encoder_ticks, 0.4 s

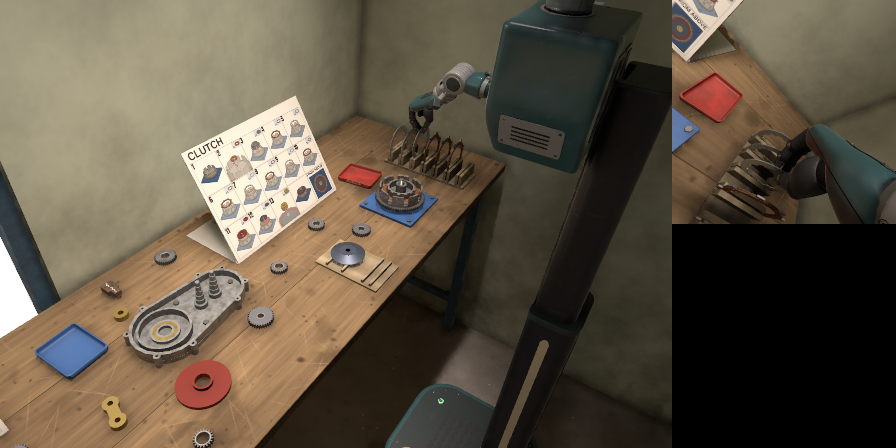R joints -7 43 8 95 34 -55 -4, 476 -453 137, 0 -20 -98, 100 1 0, 0, tips 15 40 124, 23 52 125, 6 52 125, -10 42 56, -22 42 51. Torso joints 900. Base. Camera -135 881 861, 45 -65 -61, -81 -58 2
1970,2535,2144,3133,2437,1422,2001,0,15,40,124,23,52,125,6,52,125,-10,42,56,-22,42,51,900,0,0,2048

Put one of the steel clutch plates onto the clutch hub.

1870,2468,2208,3318,2377,1443,2058,0,16,53,119,22,47,122,5,45,122,-11,42,57,-21,41,51,900,0,0,2048
